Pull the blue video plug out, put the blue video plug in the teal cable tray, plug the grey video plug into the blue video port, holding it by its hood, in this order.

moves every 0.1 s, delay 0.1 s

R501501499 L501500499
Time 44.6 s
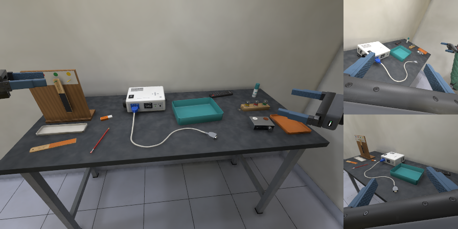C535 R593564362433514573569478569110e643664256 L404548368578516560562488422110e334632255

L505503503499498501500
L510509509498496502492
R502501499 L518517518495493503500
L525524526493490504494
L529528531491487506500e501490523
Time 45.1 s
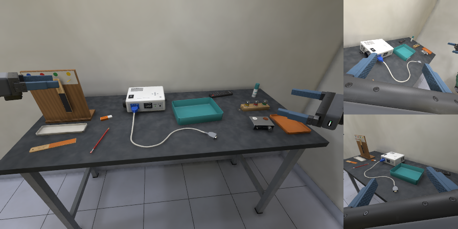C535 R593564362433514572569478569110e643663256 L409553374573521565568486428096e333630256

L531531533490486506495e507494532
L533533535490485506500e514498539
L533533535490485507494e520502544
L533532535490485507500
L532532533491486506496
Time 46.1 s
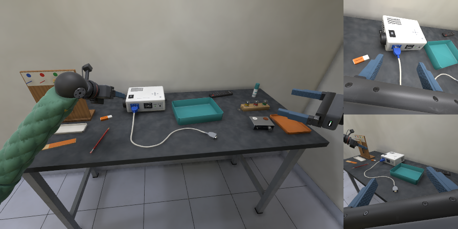C535 R593564362433514573569478569110e642663256 L442588412524561576597488479070e357630299

L527537533490485507493
L522538532490485507500
L517538530490485506497
L510533524491487505500e519488524
L504526517494491504500e503479518
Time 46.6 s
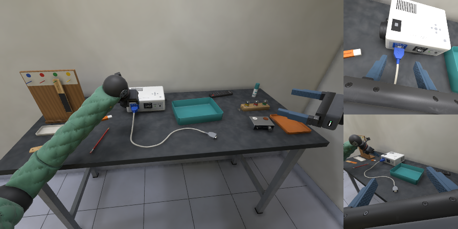C535 R593564362433514572569478569110e642663256 L452606427500574568600496504060e372630313

L499515509497494503500e496482510
L499507502
hold
L501500499
hold
hold
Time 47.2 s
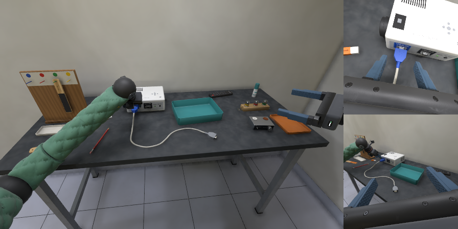C535 R593564362433514572569478569110e642663256 L451611430493576564599500511060e372624318

hold
L501500498
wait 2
L501501500500500500496
L501506505
L500512510500500500491
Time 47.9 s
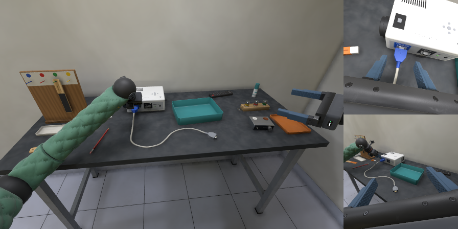C535 R593564362433514572569478569110e642663256 L451612430493576564599500511057e372624318

L499516514
L499518516500501500497
L499517515
L499513511
L500508506
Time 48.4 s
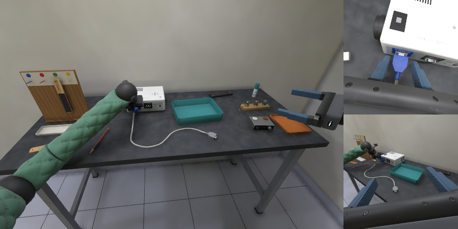C535 R593564362433514572569478569110e642663256 L451620438493577564599500510048e374625318

hold
hold
L501500499500500500460
L501500499500500500460
L501500499500500500460
L501500499500500500467
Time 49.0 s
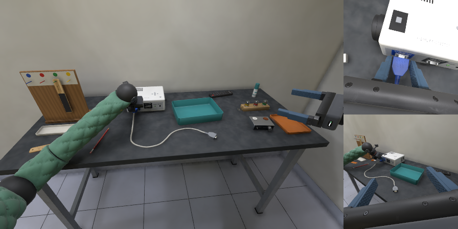C535 R593564362433514572569478569110e642663256 L450622439494577564599500510033e374626318

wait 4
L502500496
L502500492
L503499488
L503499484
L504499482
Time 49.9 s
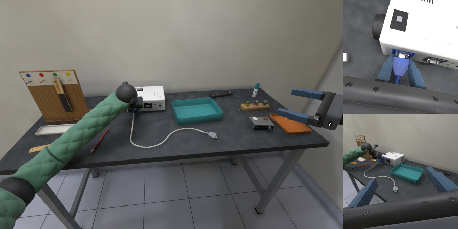C535 R593564362433514572569478569110e642663255 L451622437494576565599500510033e374626317

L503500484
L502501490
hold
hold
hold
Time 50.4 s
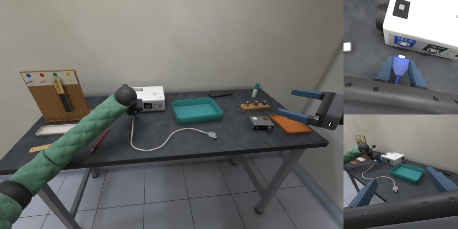C535 R593564362433514572569478569110e642663256 L451622432494577564599500510033e372627315

hold
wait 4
L508496493500497499500
L515491486500494498500e505494508
L526485478500491496500e499479515
L532480471500488494500e495466520
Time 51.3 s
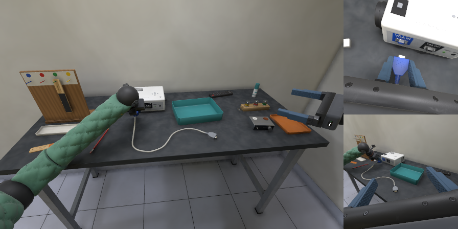C535 R593564362433514572569478569110e642663256 L455619428492577564599498516033e372624318

L538477466499486492500e500461525
L541476467499487492500e505459527
L546477473498492493500e509455529
L550479481497498493500e512450530
L554480494496507495500e517457528
